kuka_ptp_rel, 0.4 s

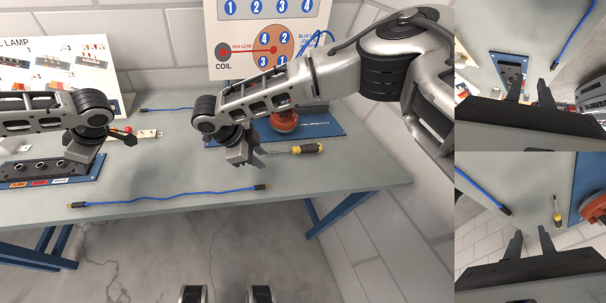R joints 95 1 -119 86 89 -99 3, 420 -92 899, 7 -62 -78, 98 -10 17, 32. L joints 91 57 -113 107 67 -98 -36, 401 381 897, -6 55 -84, -100 -4 5, 30. Torso joints 426. Base. Head 0 50. Camera 117 0 1294, 64 0 -77, 0 -100 0

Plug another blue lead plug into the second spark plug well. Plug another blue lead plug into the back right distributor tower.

R: PTP_REL {A1 -4.56, A2 -7.14, A3 -5.64, A4 -2.56, A5 0.22, A6 -4.05, A7 -5.23}
R: GRIP(32.8)
L: PTP_REL {A1 -3.28, A2 -0.73, A3 -9.39, A4 6.26, A5 -8.99, A6 -5.90, A7 14.64}
SET_torso({t1 1.6})
